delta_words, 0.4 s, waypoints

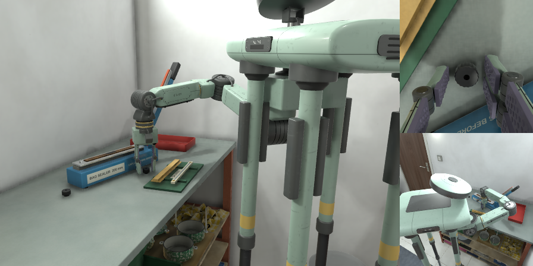R -194 411 1142, 0 100 0, -94 0 -34, 40. Base. Camera 436, 0 24 97, 100 -1 0

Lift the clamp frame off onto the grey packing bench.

R left 1 up 53 cw 7 B500500500
